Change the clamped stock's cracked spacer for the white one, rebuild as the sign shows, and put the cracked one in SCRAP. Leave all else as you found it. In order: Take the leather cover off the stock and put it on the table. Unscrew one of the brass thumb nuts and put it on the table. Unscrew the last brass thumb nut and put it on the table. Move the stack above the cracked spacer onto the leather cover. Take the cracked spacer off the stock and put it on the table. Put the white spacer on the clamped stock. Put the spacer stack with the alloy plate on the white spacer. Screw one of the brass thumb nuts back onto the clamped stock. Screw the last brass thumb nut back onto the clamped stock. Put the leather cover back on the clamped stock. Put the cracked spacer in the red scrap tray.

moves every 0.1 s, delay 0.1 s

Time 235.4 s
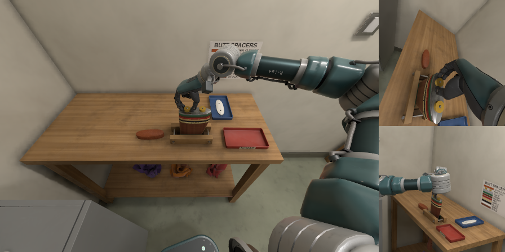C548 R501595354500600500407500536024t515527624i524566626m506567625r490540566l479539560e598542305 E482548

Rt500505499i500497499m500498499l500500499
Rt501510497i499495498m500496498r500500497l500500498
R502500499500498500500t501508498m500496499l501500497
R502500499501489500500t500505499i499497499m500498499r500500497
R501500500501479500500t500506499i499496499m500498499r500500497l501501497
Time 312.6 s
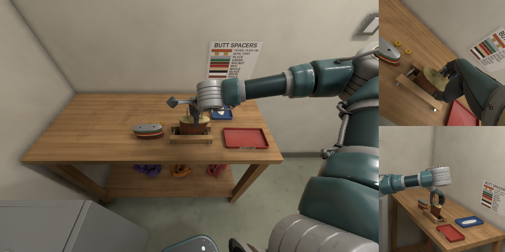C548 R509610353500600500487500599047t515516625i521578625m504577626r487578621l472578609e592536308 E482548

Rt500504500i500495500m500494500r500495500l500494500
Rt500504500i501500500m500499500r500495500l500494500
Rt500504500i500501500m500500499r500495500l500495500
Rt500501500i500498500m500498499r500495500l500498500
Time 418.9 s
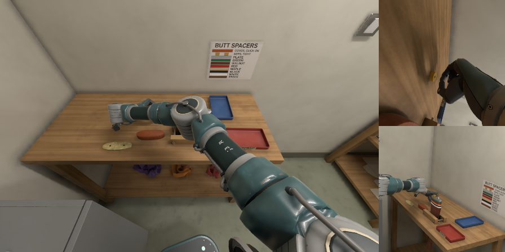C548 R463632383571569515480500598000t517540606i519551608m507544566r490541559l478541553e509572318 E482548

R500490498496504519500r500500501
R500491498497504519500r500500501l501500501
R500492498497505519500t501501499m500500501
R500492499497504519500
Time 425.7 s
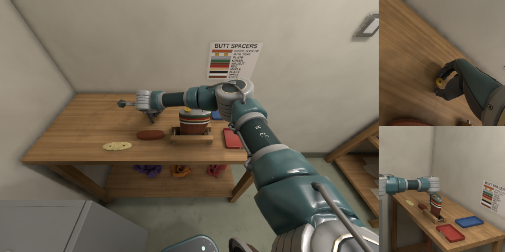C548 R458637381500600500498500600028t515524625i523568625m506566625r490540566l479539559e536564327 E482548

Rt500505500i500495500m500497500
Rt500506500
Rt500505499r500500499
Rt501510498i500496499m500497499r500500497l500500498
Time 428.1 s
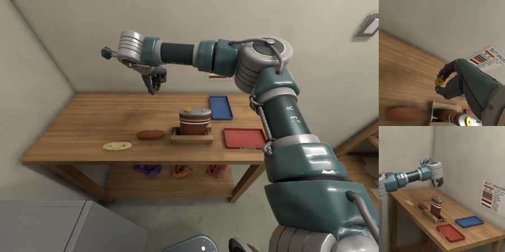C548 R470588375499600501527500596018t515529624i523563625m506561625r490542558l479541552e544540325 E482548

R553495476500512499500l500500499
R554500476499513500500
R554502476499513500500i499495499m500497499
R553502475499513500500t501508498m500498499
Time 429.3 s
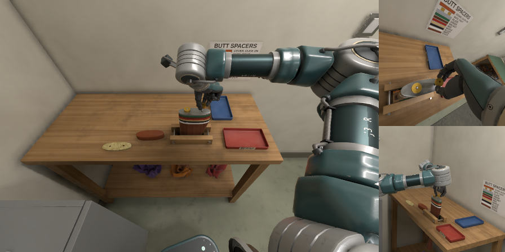C548 R517591354500600500563500578018t515529624i524563625m506561625r490542559l479541554e584538314 E482548

Rm500498499
hold
Re493496503
Re492488501
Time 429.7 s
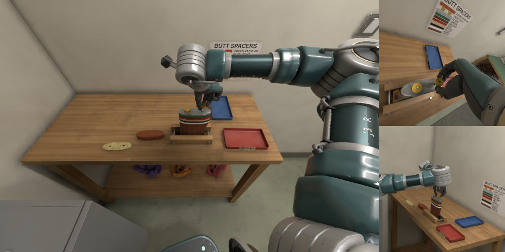C548 R517591354500600500563500578018t515529624i524563625m506561624r490542558l478541553e584538314 E482548

Re490480499
R501501499e488474497
Re486474497
R501500499e486474496
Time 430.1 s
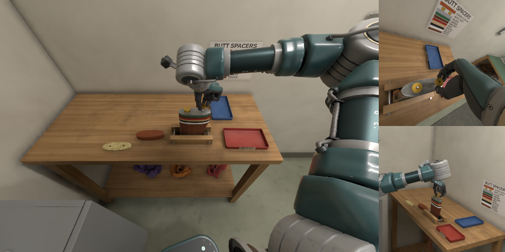C548 R517591354500600500563500578018t515529624i524563625m506561624r490542558l478541553e582527311 E482548

Re486477497
hold
hold
hold
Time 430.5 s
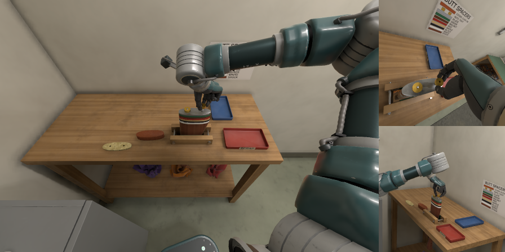C548 R517591354500600500563500578018t515529624i524563625m506561624r490542558l478541553e580521309 E482548

hold
hold
R502502499
R502505499
R502507499
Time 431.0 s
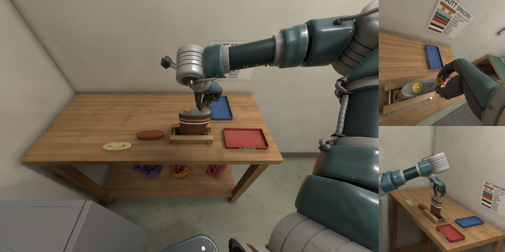C548 R517592354500600500563500578018t515529624i524563625m506561624r490542558l478541553e580522310 E482548

R502507499
hold
hold
R501500499
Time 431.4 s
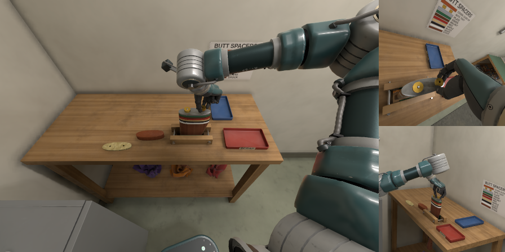C548 R517594354500600500563500578018t515529624i524563625m506561624r490542558l478541553e580522310 E482548

hold
R501501499t500509498i499494498m500497499r499501499
R502505499t500510498i499493498r499501498l500500499
R503508499500504500500
R503506500499523501500t501510498
R502502500499543501500l500501499e460498517
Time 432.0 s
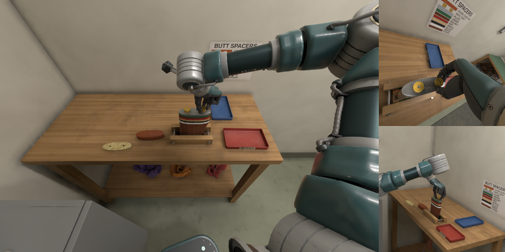C548 R517595354500600500568500574018t514529624i524562625m506561624r489543557l478541552e577523312 E482548

R502502499499553501500t502511497
R502501499499555500500t503512497
R503501500499556501500t504511497e465509515
R503501500499556501500t504511498
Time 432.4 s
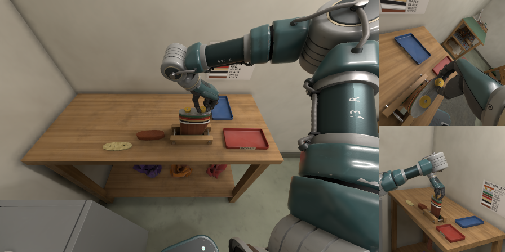C548 R518595354500600500598500518018t513529624i524562625m506561624r489543556l478542551e567523316 E482548

R503501500499556500500t505510498i499496499
R503501500499556500500
R503501500499556501500m500498500e490513507
R504501500499556501500t505508498l501499500
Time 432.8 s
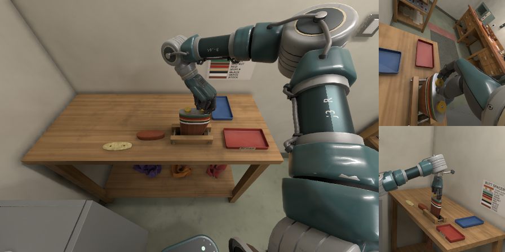C548 R517595354500600500581500441018t513528625i523562625m506561624r489543556l478542551e561528320 E482548

R504501500499556501500i500497499m500498500r500500501l501499501
R504501500500556501500t504506499m500499500l501499502
R505501500500556501500i500498499r500499502e520506496
R505501500499556501500i499497499m500498499r500499502l501499502e524502492
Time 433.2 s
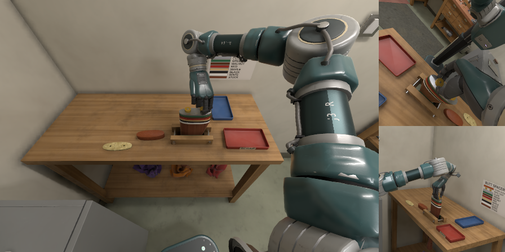C548 R517595354500600500503500400019t513529624i524562625m506562625r490542557l478541552e570531318 E482548

R504501500499556501500t504507498m500496498e533509489
R503501500500556501500t502507498i499496499m499492497
R503501501500556501500t502508498i500495499m499490496r500501499l500501499e540510481
R503501501500554501500t501511497i499493498m499488495r500501498l500501498
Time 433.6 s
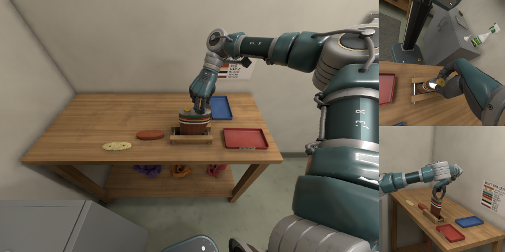C548 R517595353501600500430500428018t516531624i523562625m506565626r490542559l479540554e587533311 E482548

R503501501500551502500i499492498e533508478
R504501501501547502500r500501498l500501498e528510480
R504501502501542502500t499510497e522509483
R504501502500537501500e515504487
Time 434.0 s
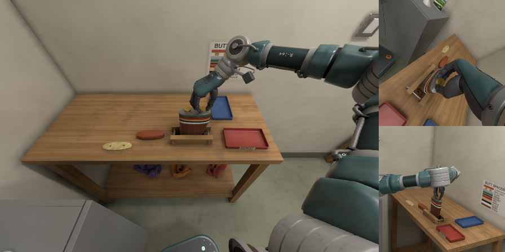C548 R517595353500600500401500484016t518532624i524562625m505565625r490543557l478541552e599536303 E482548

R504500502500532501500t498510497r500500499
R504500501501527501500t498507498i499493498m500491497
R504501501501517501500t499503499i500498499m500497499
Rt500499500i500501500m500501500r500500501
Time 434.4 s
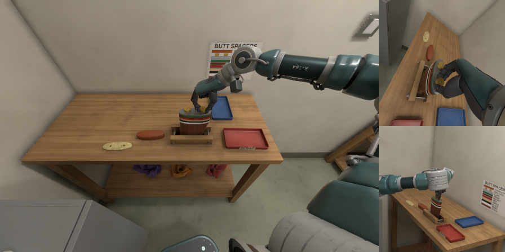C548 R517596354500600499405500531016t518532624i524563626m505564625r490543556l478542551e606537296 E482548

R504500501t500499500i500501500m500501500
R503499501500498500500t499498500i499501500m500502500
R502499500501489500500t500497500i499501500m500502500
R502500500501479499500t499494500i499505499m500505499r500500501l500499501
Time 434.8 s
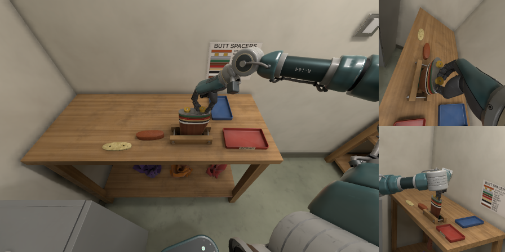C548 R517596354500600499406500533022t518530624i525567626m506567626r490543557l478542551e605537296 E482548

R502500499500471499500t498494500i499504499m500504499r500500503
R501500499500466499500i499503499r500498506l501498505
R501501499500460499500t498497500i499501500r500499504l501499503
R501501499500455499500i500499500m501500500r500500503l501499506
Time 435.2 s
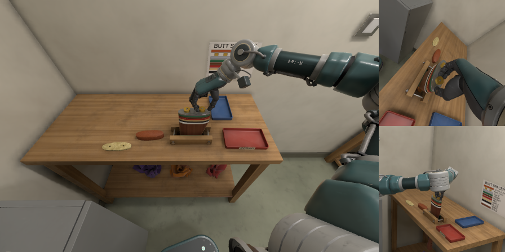C548 R517595354500600500400500496032t517525624i524571625m506571625r490542560l478541553e601539301 E482548

R501500499500450500500r500498503
R501500498501447500500r500498503l500499504e452498533
R501501498501446499500r500499503
R501500498501445499500t499500500
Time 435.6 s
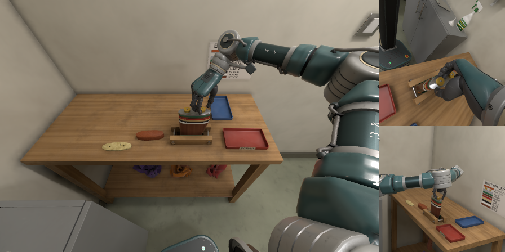C548 R517595354499600500427500431033t516523624i524571625m507571625r490540564l479539559e588539312 E482548

R501500498501444499500
R501501499501444498500
R502501499501444498500e454489513
R502501499501444498500e458477506
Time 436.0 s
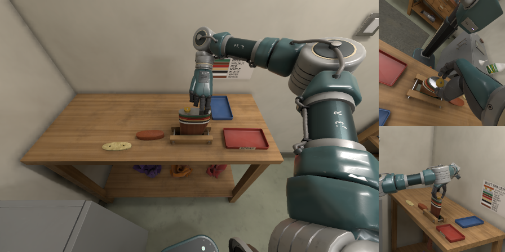C548 R517594353499600500510500401033t515523624i524571625m507571625r490540566l478539559e568537321 E482548

R502500498502444499500
R502500499502444499500
R502500499501444499500
R502500499501444499500
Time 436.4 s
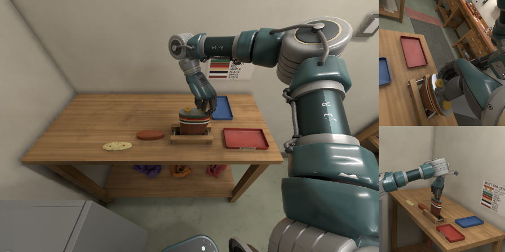C548 R518594354499600500573501432033t515523624i524571625m507571625r490540566l478539559e563531321 E482548

R501501499501444499500e502493497
R501501499501445499500
R501501499501445499500
R502501499501444500500e523496490
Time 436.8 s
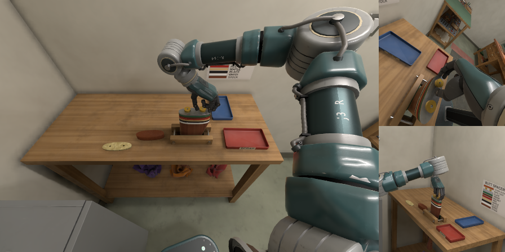C548 R518595354500600500600500507033t515523624i524571625m507571625r490540566l478539559e567528318 E482548

R502501499501444500500
R502500499501445499500
R502500499501445499500
R502500499501445499500e541514479
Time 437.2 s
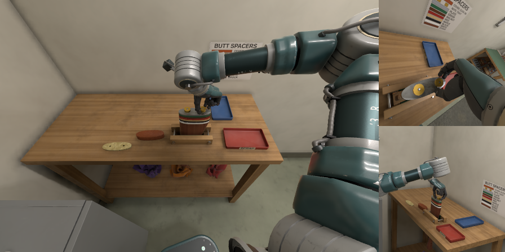C548 R518595354500600500563500578033t515523624i524571625m507571625r490540566l478539559e582527312 E482548

R502500499502447500500
R502501499501449500500
R503501500501453500500
R503500501501458500500e517512486
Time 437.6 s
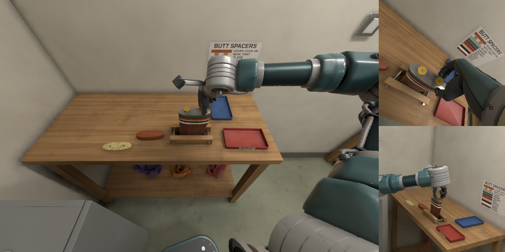C548 R517596354501600500489501599033t515523624i524571625m507571625r490540566l478539559e600535301 E482548

R502500500501464500500
R502500500501469500500t500501500i500498500m500498500
R503502500500473500500t500504500i500496500m500496500
R503501501500476500500i500496500m500496500
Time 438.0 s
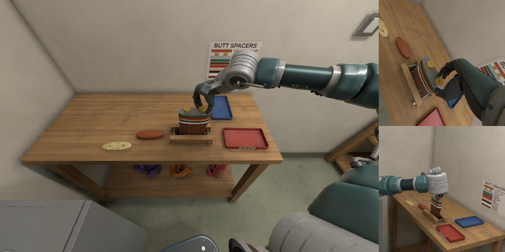C548 R517595354501600500438500578032t515523624i524570625m507571625r490540566l478539559e607540295 E482548

R502500500501485501500i500496500m500496500
Rt500503500i500501500m500496500
R501501498500499500500i500501500m500496500
Rt500503500
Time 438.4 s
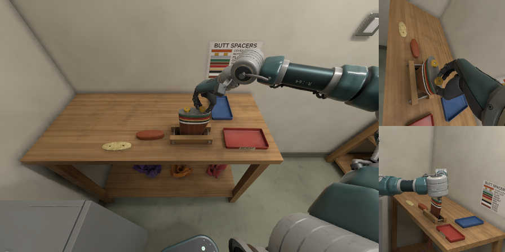C548 R517596354499600501421499562024t515527624i524567626m507566625r490540566l478539559e608542294 E482548

Rt500499500i500499500m499500500
Rt500503499i500497499m500499499r500500499l501500499
R501501499500508500500t501507498i499495499m500497499r500500497l501500497
R500501498499518500500t501513497i499492498m500494498
